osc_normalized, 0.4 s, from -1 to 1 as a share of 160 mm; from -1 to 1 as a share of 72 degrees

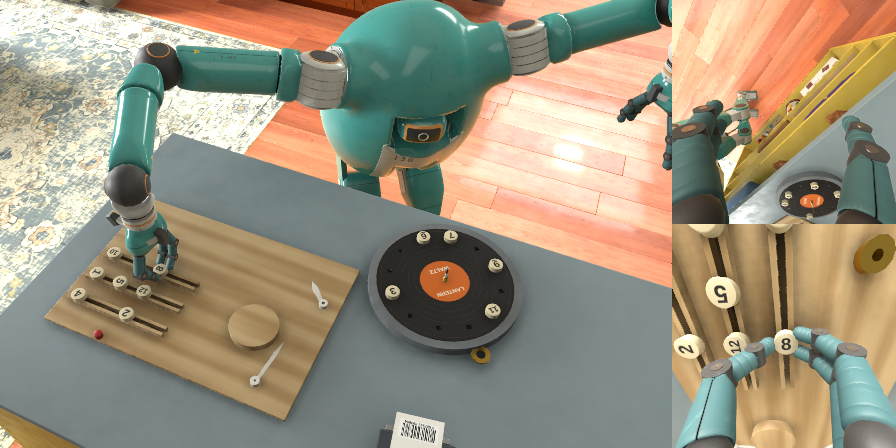R 342 -622 35, 0 0 -100, -79 61 0, 18, tips 0 -17 145, 12 18 146, -12 17 146. L 370 382 186, 0 0 -100, 100 -2 0, 126, tips 0 75 145, 12 -74 147, -12 -74 146. Base. Camera 1119 -456 986, -64 16 -75, 24 97 0

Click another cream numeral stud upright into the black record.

[0.003, 0.006, 0.129, 0.000, 0.000, 0.007, 0.96, 0.000, 0.000, 0.000, 0.000, 0.000, 0.000, 0.000, 0.000, 0.000, 0.000, 0.000, 0.000, 0.000, 0.000, 0.000, -1.00, 0.000, 0.000, 0.000, 0.000, 0.000, 0.000, 0.000, 0.000, 0.000, 0.000, 0.000, 0.000]
